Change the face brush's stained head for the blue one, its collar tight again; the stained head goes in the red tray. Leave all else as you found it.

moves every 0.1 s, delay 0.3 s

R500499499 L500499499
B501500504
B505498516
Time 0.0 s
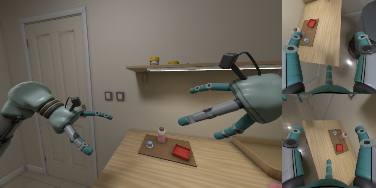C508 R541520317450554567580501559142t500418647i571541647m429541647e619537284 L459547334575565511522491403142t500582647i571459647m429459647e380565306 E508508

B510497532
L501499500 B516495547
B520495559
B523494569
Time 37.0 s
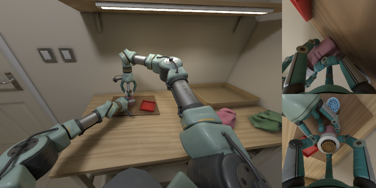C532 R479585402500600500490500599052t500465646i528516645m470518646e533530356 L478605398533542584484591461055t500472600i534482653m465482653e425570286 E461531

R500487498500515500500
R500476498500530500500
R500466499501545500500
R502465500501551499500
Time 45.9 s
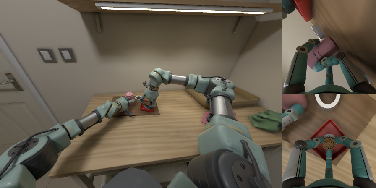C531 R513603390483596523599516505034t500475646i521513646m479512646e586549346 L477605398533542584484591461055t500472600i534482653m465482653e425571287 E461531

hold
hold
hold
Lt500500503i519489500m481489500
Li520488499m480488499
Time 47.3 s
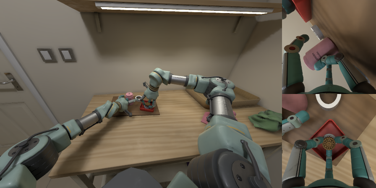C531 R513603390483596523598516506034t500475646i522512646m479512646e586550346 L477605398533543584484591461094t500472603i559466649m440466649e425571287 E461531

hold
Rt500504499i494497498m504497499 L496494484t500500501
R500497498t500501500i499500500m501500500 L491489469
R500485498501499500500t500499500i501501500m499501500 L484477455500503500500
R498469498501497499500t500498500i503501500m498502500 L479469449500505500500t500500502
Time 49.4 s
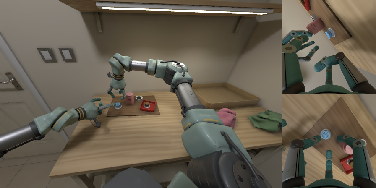C531 R461587390484596524593506536050t500467647i529516647m471516646e540535358 L445593368539542582482591462092t500472600i558467647m442467647e385559261 E461531

Lt500501497
L500499498
hold
hold
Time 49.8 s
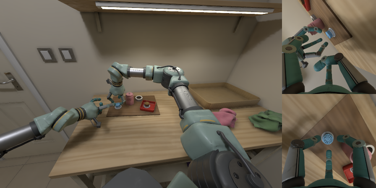C532 R459595390484596524592506538050t500467647i529516647m471516646e537540359 L445592368539542582482591462092t500472600i558467647m442467647e385559260 E461531

hold
Lt500500501
L501499499
hold
Lt500500502
Lt500499502
hold
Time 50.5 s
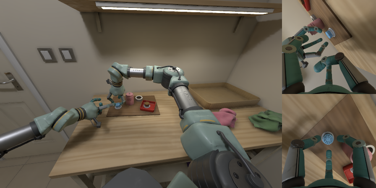C531 R459595390484596524592506538050t500467647i529516647m471516646e537541359 L445593368539542582482591462091t500473599i558467647m442467647e385559261 E461531

hold
Lt500501498
R500504499 Lt500501497
R498514500
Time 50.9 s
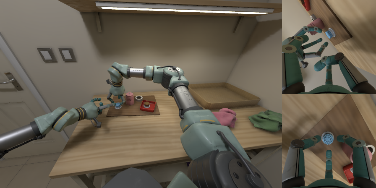C531 R459595390484596524592506538050t500467647i529516647m471516646e537541359 L445593369539542582482591462092t500472601i558467647m442467647e385559261 E461531

R498522501
R498524501
R499519500
R499510499 Lt500500501
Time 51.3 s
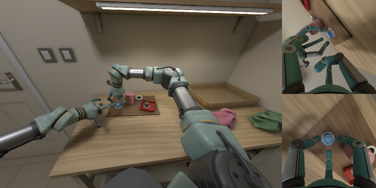C531 R459598390484596524592505538050t500467647i529516647m471516646e537542359 L445593369539542582482591462091t500473598i558467647m442467647e385559261 E461531

hold
hold
Lt500500502
Lt500499502
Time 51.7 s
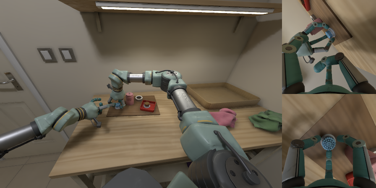C532 R459604391484596524592505538050t500467647i529516647m471516646e537546360 L446593369539542582482591462091t500473598i558467647m442467647e385559261 E461531

Rt500504500i496498500m503498500
Rt500510500i495497500m509495500
Rt500505500 Lt500501498
Rt500505500i495497500m504498500
Rt500501500i495497500 Lt500501498
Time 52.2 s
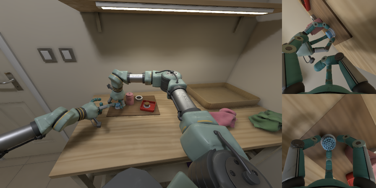C531 R459604391484596524592506538049t500468647i528516647m472516646e537546360 L445593369539542582482591462092t500472601i558467647m442467647e385559261 E461531

Rt500504499i497499499m503498499
Rt500507498i493497497m508495497
Rt500507497i493496496m509494496
R500497498
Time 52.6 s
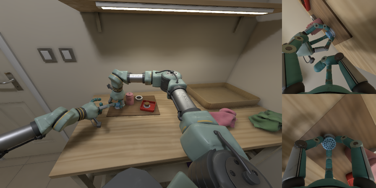C531 R459604391484596524592506538037t500474647i524513647m477513647e537546360 L445593369539542582482591462091t500473599i558467647m442467647e385559261 E461531

R500485499m508495497 Lt500500501
R501469499
R503451500m507496497
R507442501 Lt500499502
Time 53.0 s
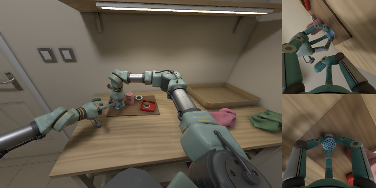C531 R459604391484596524592506538034t500475646i522513646m479512646e537546360 L445593369539542582482591462091t500473598i558467647m442467647e385559261 E461531

R512445504500505500500
R516453507499510500500
R521465510498517499500 Lt500500498
R524473512498520499500 Lt500501497
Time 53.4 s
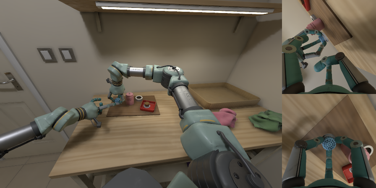C532 R460592391484596524592506538034t500475646i522513646m479512646e537539358 L446593369539542582482591462091t500473600i558467647m442467647e385559261 E461531

R526480513498522499500
R527485513498523499500
R526489513498523499500
R524494511498522499500i494495498m507495497
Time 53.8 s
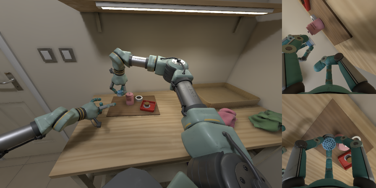C531 R466579395488596525597506524034t500475646i523513646m479512646e539531357 L445593369539542582482591462092t500472599i558467647m442467647e385559261 E461531

R521503510499516499500
R518511508 Lt500500501
R512511505
Lt500499502
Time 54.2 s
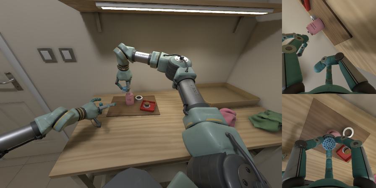C531 R475575399495597524600505498034t500475646i523513646m479512646e541529356 L445593369539542582482591462091t500473598i558467647m442467647e385559261 E461531

hold
R500499498 Lt500499502
hold
Lt500501499
